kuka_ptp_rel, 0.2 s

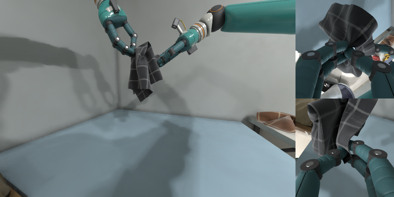R joints 94 65 -46 86 125 -70 43, 563 -86 280, 5 80 -60, 100 -3 5, 0, tips 0 -3 144, 12 3 147, -12 0 146. L joints 123 52 -68 74 -61 83 -8, 561 20 314, 4 -48 -88, 45 -77 44, 0, tips 0 8 146, 12 -3 146, -12 -3 148. Torso joints 424. Base. Head -5 8. Camera 194 -8 197, 99 -9 -14, -9 -100 0

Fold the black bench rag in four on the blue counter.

R: PTP_REL {A1 4.34, A2 0.32, A3 -1.95, A4 -0.24, A5 -3.24, A6 -3.24, A7 2.30}
R: GRIP(0.1)
L: PTP_REL {A1 -2.66, A2 1.34, A3 1.06, A4 1.23, A5 2.65, A6 -3.56, A7 3.85}
SET_torso({t1 0.9})
